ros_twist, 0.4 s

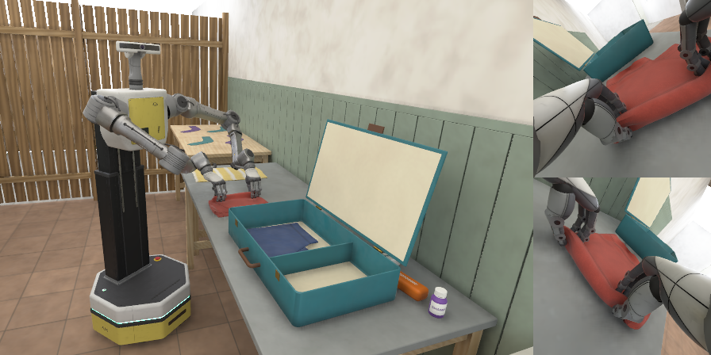R 432 175 21, 19 -4 -98, 95 -23 20, 19, tips 15 30 135, 25 65 136, 7 66 135, -11 59 131. L 543 314 22, 17 -12 -98, -79 57 -21, 21, tips 15 -29 135, 25 -66 136, 6 -65 136, -11 -62 132. Base. Camera 1449 -1189 685, -46 84 -30, 87 49 5

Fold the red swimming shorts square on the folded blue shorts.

right_twist: {linear: {x: 0.008, y: -0.001, z: 0.000}, angular: {x: -0.04, y: -0.10, z: 0.00}}
right_gripper: {position: 0.000}
right_thumb: {thumb_x: -0.002, thumb_y: -0.003, thumb_z: -0.001}
right_index: {index_x: 0.001, index_y: -0.021, index_z: 0.000}
right_middle: {middle_x: 0.000, middle_y: -0.016, middle_z: 0.001}
right_ring: {ring_x: 0.000, ring_y: -0.014, ring_z: 0.001}
left_twist: {linear: {x: 0.004, y: -0.004, z: -0.001}, angular: {x: -0.02, y: -0.05, z: 0.00}}
left_gripper: {position: 0.002}
left_thumb: {thumb_x: -0.001, thumb_y: 0.005, thumb_z: -0.001}
left_index: {index_x: 0.001, index_y: 0.017, index_z: 0.001}
left_middle: {middle_x: 0.000, middle_y: 0.016, middle_z: 0.001}
left_ring: {ring_x: 0.001, ring_y: 0.016, ring_z: 0.000}
cmd_vel: {linear: {x: 0.000, y: 0.000}, angular: {z: 0.000}}
